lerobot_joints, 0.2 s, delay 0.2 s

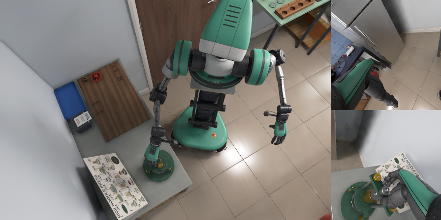R joints 27 24 -10 103 14 -90 23, 542 -271 280, 0 -1 -100, 98 -20 0, 34, tips 15 22 124, 24 71 125, 6 71 125, -10 40 66, -21 39 60. L joints -57 25 36 126 44 -46 0, 226 441 120, -1 -1 -100, -98 -18 2, 96, tips 15 12 123, 21 -101 126, 4 -106 126, -13 -107 122, -28 -104 102. Torso joints 439. Base. Camera 767 -99 1609, -37 -12 -92, -19 98 -5
{"right_j1.pos": 26.7, "right_j2.pos": 23.5, "right_j3.pos": -10.2, "right_j4.pos": 102.8, "right_j5.pos": 13.6, "right_j6.pos": -90.1, "right_j7.pos": 23.4, "right_grip.pos": 35, "right_thumb_x.pos": 14.8, "right_thumb_y.pos": 22.4, "right_thumb_z.pos": 124.3, "right_index_x.pos": 24.0, "right_index_y.pos": 70.9, "right_index_z.pos": 125.4, "right_middle_x.pos": 5.8, "right_middle_y.pos": 71.1, "right_middle_z.pos": 125.1, "right_ring_x.pos": -9.6, "right_ring_y.pos": 40.4, "right_ring_z.pos": 66.2, "right_little_x.pos": -21.4, "right_little_y.pos": 38.7, "right_little_z.pos": 59.6, "left_j1.pos": -56.6, "left_j2.pos": 25.5, "left_j3.pos": 36.0, "left_j4.pos": 126.4, "left_j5.pos": 43.5, "left_j6.pos": -45.9, "left_j7.pos": 0.4, "left_grip.pos": 100, "left_thumb_x.pos": 15.0, "left_thumb_y.pos": 11.9, "left_thumb_z.pos": 123.1, "left_index_x.pos": 21.2, "left_index_y.pos": -101.1, "left_index_z.pos": 125.7, "left_middle_x.pos": 3.6, "left_middle_y.pos": -106.0, "left_middle_z.pos": 125.7, "left_ring_x.pos": -12.6, "left_ring_y.pos": -107.2, "left_ring_z.pos": 121.9, "left_little_x.pos": -27.9, "left_little_y.pos": -104.1, "left_little_z.pos": 102.4, "t1.pos": 438.7, "forward.pos": 0.0, "left.pos": 0.0, "turn_left.pos": 0.0}

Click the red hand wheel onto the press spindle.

{"right_j1.pos": 27.7, "right_j2.pos": 23.7, "right_j3.pos": -10.1, "right_j4.pos": 103.3, "right_j5.pos": 14.0, "right_j6.pos": -91.5, "right_j7.pos": 23.4, "right_grip.pos": 36, "right_thumb_x.pos": 14.9, "right_thumb_y.pos": 20.8, "right_thumb_z.pos": 124.3, "right_index_x.pos": 24.0, "right_index_y.pos": 72.5, "right_index_z.pos": 125.5, "right_middle_x.pos": 6.3, "right_middle_y.pos": 72.5, "right_middle_z.pos": 125.1, "right_ring_x.pos": -9.8, "right_ring_y.pos": 40.7, "right_ring_z.pos": 65.5, "right_little_x.pos": -21.3, "right_little_y.pos": 39.2, "right_little_z.pos": 59.4, "left_j1.pos": -56.6, "left_j2.pos": 25.5, "left_j3.pos": 36.0, "left_j4.pos": 126.4, "left_j5.pos": 43.5, "left_j6.pos": -45.9, "left_j7.pos": 0.5, "left_grip.pos": 100, "left_thumb_x.pos": 15.0, "left_thumb_y.pos": 12.0, "left_thumb_z.pos": 123.5, "left_index_x.pos": 21.3, "left_index_y.pos": -104.9, "left_index_z.pos": 124.7, "left_middle_x.pos": 3.7, "left_middle_y.pos": -106.2, "left_middle_z.pos": 125.7, "left_ring_x.pos": -12.6, "left_ring_y.pos": -107.2, "left_ring_z.pos": 121.9, "left_little_x.pos": -27.8, "left_little_y.pos": -104.4, "left_little_z.pos": 102.5, "t1.pos": 438.7, "forward.pos": 0.0, "left.pos": 0.0, "turn_left.pos": 0.0}
